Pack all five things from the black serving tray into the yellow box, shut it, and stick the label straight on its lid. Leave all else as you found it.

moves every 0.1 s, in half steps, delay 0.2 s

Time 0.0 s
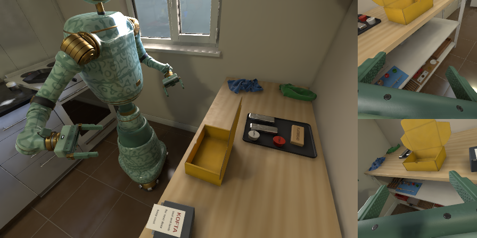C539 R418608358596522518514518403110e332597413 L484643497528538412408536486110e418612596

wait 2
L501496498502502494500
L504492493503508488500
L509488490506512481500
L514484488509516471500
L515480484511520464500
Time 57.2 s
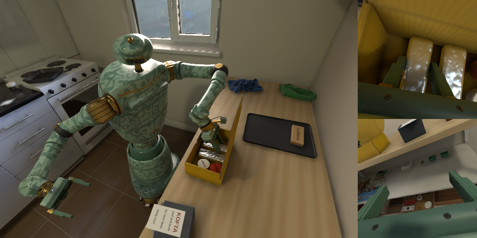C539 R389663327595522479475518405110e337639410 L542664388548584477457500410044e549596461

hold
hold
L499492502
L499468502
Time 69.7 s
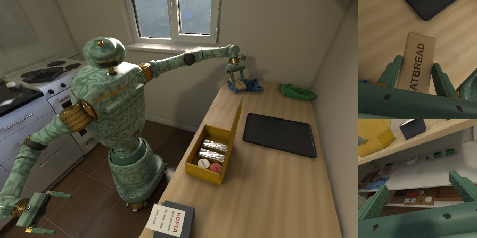C539 R377663314597522495490519402110e312639388 L590636501516580442403500474054e509597527

hold
hold
hold
hold
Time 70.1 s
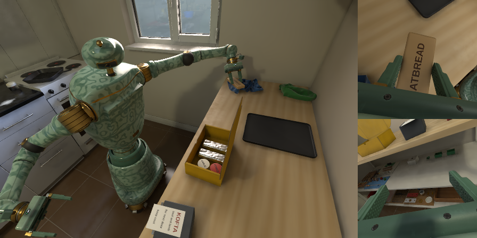C539 R379663313597522496492518402110e313639386 L588636502516580442404500473054e507597527

L487498473503494503500
L473498444507488504500
L460494423507482504500
L453494411509480505500
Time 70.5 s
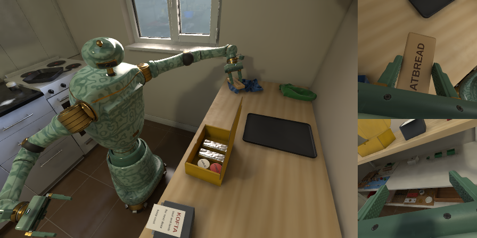C539 R379663313597522496492518402110e313639386 L587637500516581443404499471054e506597530

L451494404509480505500
L453496405508480507500
L453496407508478507500
L453496407510478507500
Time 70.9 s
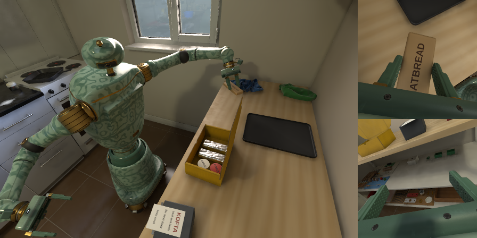C539 R378663313597522496492518402110e313639386 L578636482521585452409499458054e501596538

L451494406510478507500
L453494407508480507500
L453496407507480506500e524476447
L453498407507480504500e525474438
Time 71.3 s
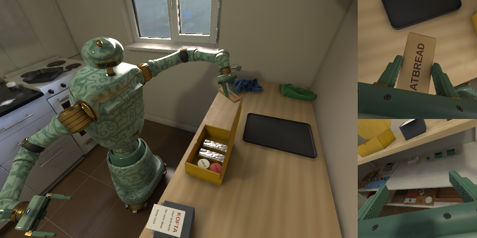C539 R378663313597522496492518402110e313639386 L568635462524589462418499443054e504593533

L455498405504480501500e524480434
L456500403500480500500e519482435
L458502404499482498500e519488430
L458502402495482494500e517494428
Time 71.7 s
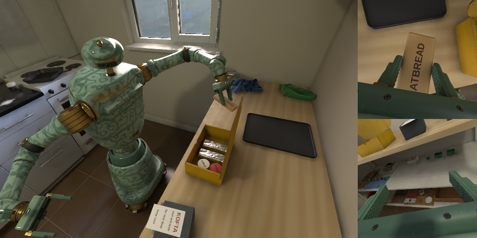C539 R378663313597522496492518402110e313639386 L558635441527592471427500432054e509589521

L459504400494482492500e513496427
L461502401493484489500e509494421
L461502401491484487500
L460504403491482487500
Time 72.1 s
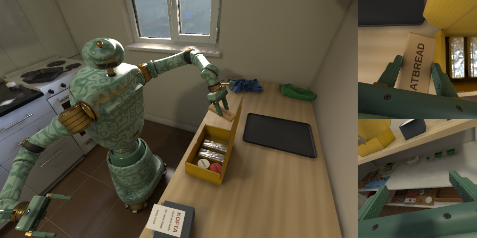C539 R378663313597522496492519402110e313640386 L549636420535590473437501422054e512587505

L462506403491482489500
L462504403491484489500
L464504412491486489500
L470502426493486489500
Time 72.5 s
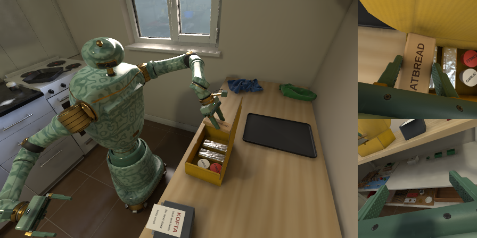C539 R378663313597522496492518402110e313640386 L541637398546585473448501414054e512586485

L484500456
L494500484
hold
L501498504498500499500
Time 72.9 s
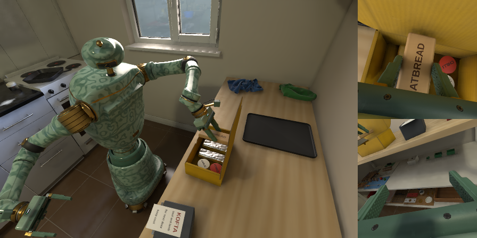C539 R378663313597522496492519402110e313640386 L535638383554580474456500410054e508586469

L499498502
hold
hold
hold
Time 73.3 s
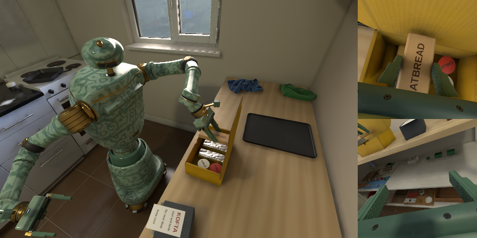C539 R378663313597522496492518402110e313640386 L535638383554580473456500410054e509587469

L499498502
L501498502
hold
L499498502
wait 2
L502526499
L504554495
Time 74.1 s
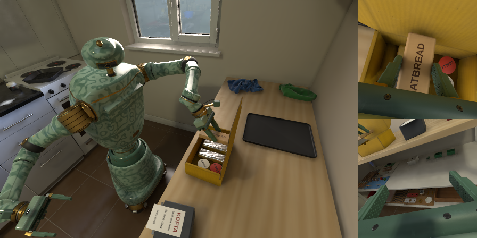C539 R378663313597522496492518402110e313640386 L535638383554580473456500410054e509587470

L504566495
L502562499
L502548501
L502536501
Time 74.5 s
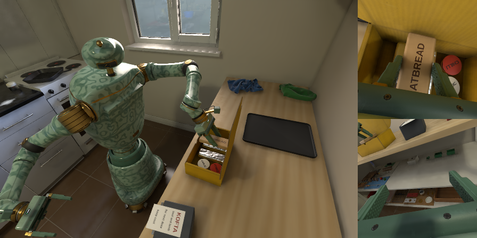C539 R378663313597522496492518402110e313640386 L536647382554580474456500410054e509592468

L502528499
L505522497
L502512499
L500504500
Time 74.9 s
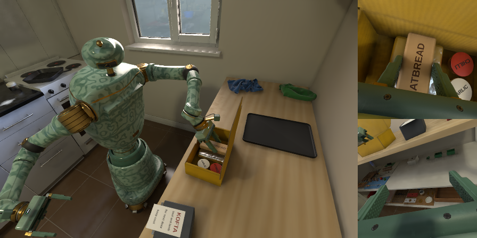C539 R378663313597522496492518402110e313639386 L536656382554580473456500410054e510598467

hold
hold
R513470506501500498491 L500500500502500501508
R527440514503498497479 L500494500
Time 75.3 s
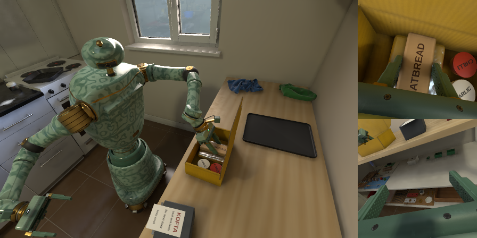C539 R378663313597522496492518402110e313639386 L537658382554580473456500410054e510599467

R536422519503496497500 L500472500
R540412520503496497487 L497444503
R542406521504498495500 L491422510498502499500
R544404521504498495488 L486414519497506497500
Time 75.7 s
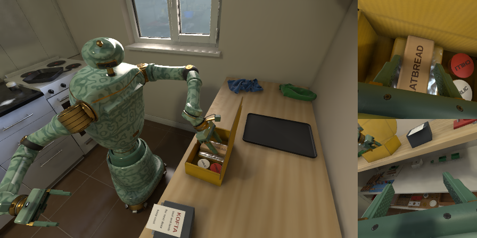C539 R385650316598521498494520402077e311637387 L537654381554580474456500410062e509597467

R544404521502496494500 L473432542492512491500
R542408521502496492491 L458454565489520486500
R538416520504498493500e504508478 L452470577488526484500
R532430518504498495500e507512475 L451476579489528482500
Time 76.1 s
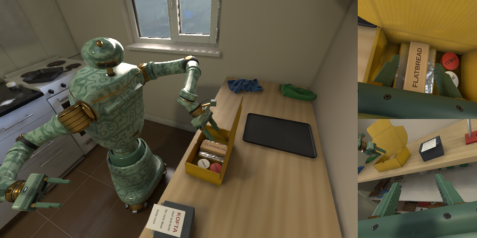C539 R394630320598518501497523403055e310634385 L532639388556576467450499413062e511588475

R518458510e505508483 L449482579489528482500
Re504508495 L450482577488526484500
L454482572488524486500
L460486559491520489500
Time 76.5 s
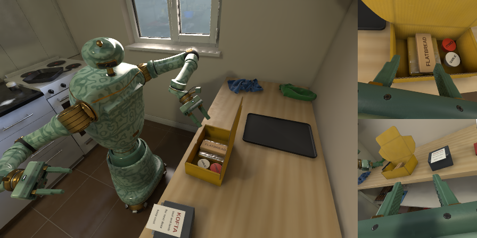C539 R399618323599516502498525403055e310634381 L521633405557565449433499425062e513586498

L477494535496512493500
hold
hold
hold
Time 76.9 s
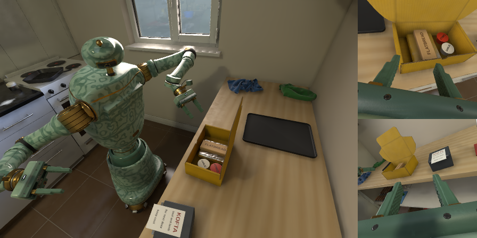C539 R399618323599515502498525403055e311635381 L515630415554557438425500434062e510588516

hold
L498500499
L496504499502502501500
L492506500505506504500
L489510501507508504500
L486512498509510505500
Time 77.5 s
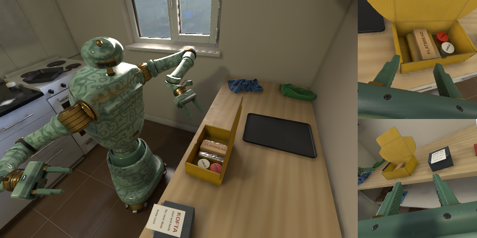C539 R399618323599515502498525403055e311635381 L515631415554558439425500434062e510588516

L482516497513514506500
L476516497512518508500
L471516498514520510500
L468516497514524510500
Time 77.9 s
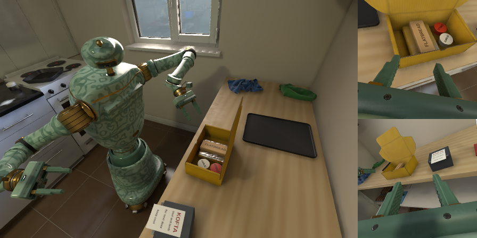C539 R399618323599515502498525403055e311635381 L512634414547564439420502441062e510588515

L462516493513528512500
L456512493511530514500
L450508491508532515500
L447502488505536518500
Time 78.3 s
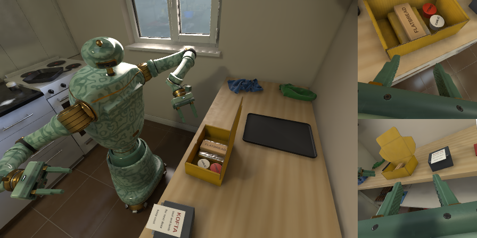C539 R399618323599515502498525403055e311635381 L505638413531573439410501456062e510588515

L444494485501538519500
L442484485494538519500
L441474482490538520500e501502498
L442462478484538520500e500498500
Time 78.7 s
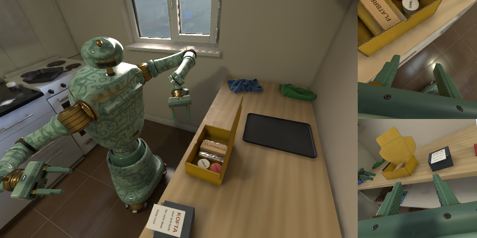C539 R399618323599515502498525403055e311635381 L493638411505578438402490480062e511589515

L445450473477536520500e502504501
L450438473471532521500e502508501
L459426469465528521500e502508501
L470416468459522519500e500504500
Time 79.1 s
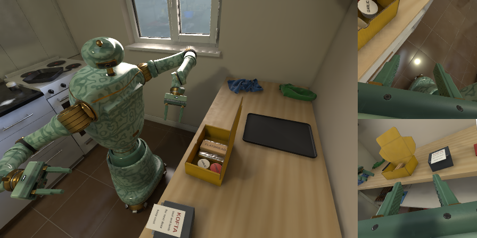C539 R399618323599515502498525403055e311635381 L481631406476569432403476509062e511589514

L483408466455514518500e501508502
L498400466451508517500e502510501
L516398467452500515500e502512501
L533398468453492511500e502510501
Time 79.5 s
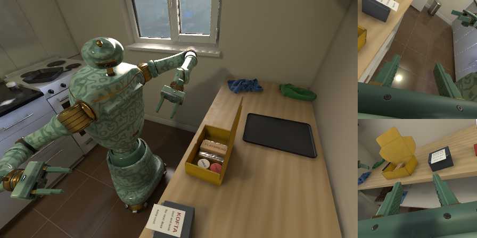C539 R399618323599515502498525403055e311635381 L474613399456544421411469533062e511590514

L546402470455484510500e502512499
L562410475458476508500e502512501
L573418478462470508500e502510501
L584430483471466506500e502512501
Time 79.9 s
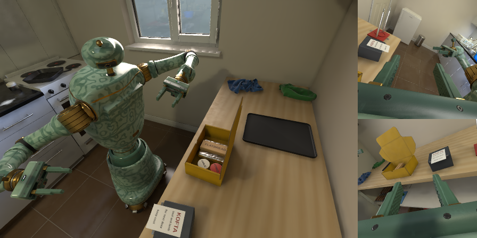C539 R399618323599515502498525403055e311635381 L480592392458511410412473538062e511592513

L591444488480464504500e502512501
L595460491486462504500e501508498
L593474494493462504500e501506496
L590490500501462502500e501508496
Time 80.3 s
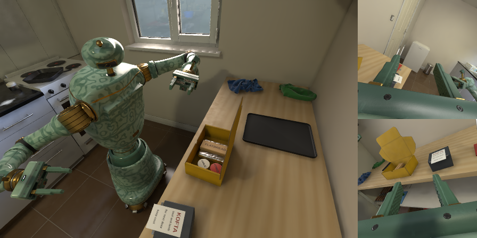C539 R399618323599515502498525403055e311635381 L498577388480490403405476522062e512593513

L585504502508466502500e502512501
L575514506514470502500e502512501
L565522507518476503500e501506496
L552528509522482502500e501506498
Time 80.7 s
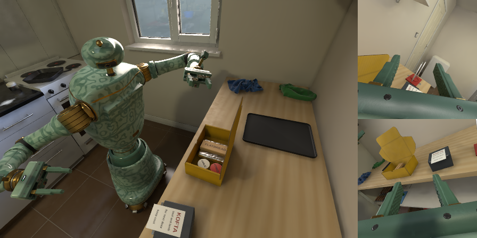C539 R399618323599515502498525403055e311635381 L517574387506489401403475497062e512594513

L539532510524488503500e501506496
L529536509524492503500e501504496
L521534508524498503500e501502496
L510532509524504503500e501502496
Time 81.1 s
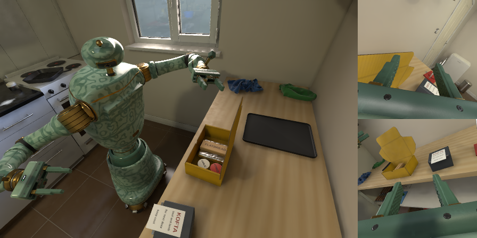C539 R399618323599515502498525403055e311635381 L529580389520504402405475479062e512595513

L499530510522508502500e501504498
L495528511518510501500e500504500
L489524509516512501500e501502498
L487518509515514500500e501500496
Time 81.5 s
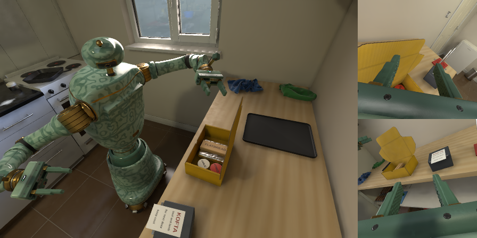C539 R399618323599515502498525403055e311635381 L532588391518522404405477477062e512596512

L485514508512514502500e501502498
L483510508510514501500
L484508506508512500500
L486506504506512502500
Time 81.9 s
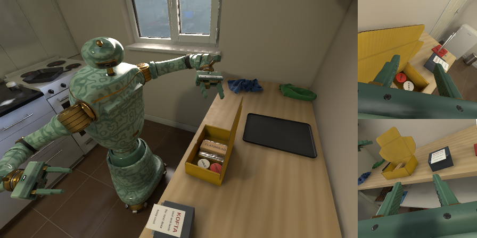C539 R399618323599515502498525403055e311635381 L529592393509532406404479484062e512597512

L488504505504510501500
L490504505502508501500
L493500504502506501500
L495500503
